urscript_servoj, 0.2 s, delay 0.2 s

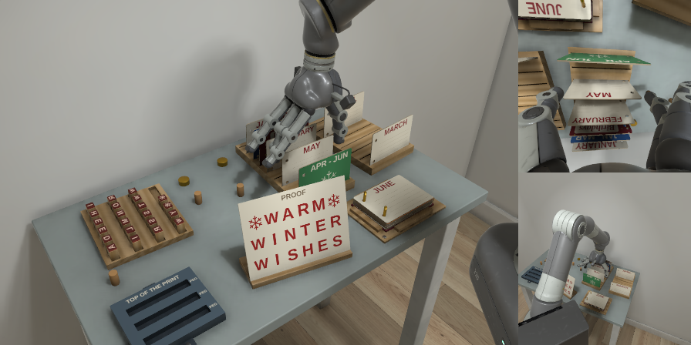R joints 56 28 1 103 -9 57 -109, 392 -424 101, 7 6 -100, 81 58 9, 146, tips 0 -86 176, 30 122 159, 0 84 178, -30 124 157. Torso joints 699. Base. Camera 445 464 692, 5 -80 -60, -100 -4 -2
servoj([0.9727, 0.4934, 0.0240, 1.7998, -0.1611, 0.9992, -1.9034])
rq_move(11)
set_thumb([0.000, -0.086, 0.176])
set_index([0.030, 0.122, 0.159])
set_middle([0.000, 0.084, 0.178])
set_ring([-0.030, 0.124, 0.157])
set_torso([0.699])
set_base([0.000, 0.000, 0.0000])

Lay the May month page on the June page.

servoj([0.9736, 0.4997, 0.0246, 1.8027, -0.1564, 0.9862, -1.9012])
rq_move(21)
set_thumb([0.000, -0.082, 0.176])
set_index([0.030, 0.124, 0.157])
set_middle([0.000, 0.079, 0.178])
set_ring([-0.030, 0.125, 0.158])
set_base([0.000, 0.000, -0.0001])
